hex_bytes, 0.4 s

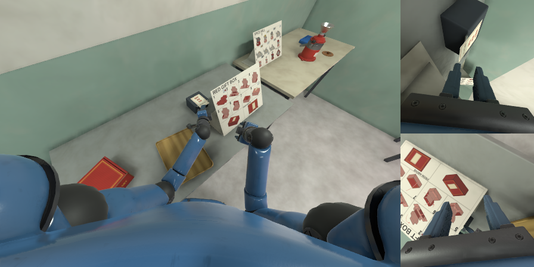R 207 572 381, -1 77 64, -33 60 -73, 60. L 24 610 566, 5 30 95, -25 -92 30, 26. Base. Camera 729, 0 84 54, 100 0 0

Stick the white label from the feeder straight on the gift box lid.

80C7FC7FF8008008005BD85C6F69A65387EFA5BB96800800800
